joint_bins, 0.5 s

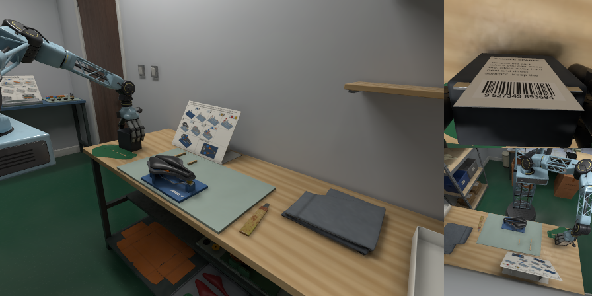R joints -61 75 -57 76 65 63 85, 749 411 78, -1 0 -100, 0 -100 0, 115, tips 0 -72 176, 30 67 178, 0 67 178, -30 67 178. Torso joints 584. Base. Camera -36 -726 514, 79 50 -36, 55 -84 4

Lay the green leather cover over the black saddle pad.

127 125 127 130 127 129 128 166 128 135 127 128 122 128 128 123 128 128 123 128 128 128 128 128
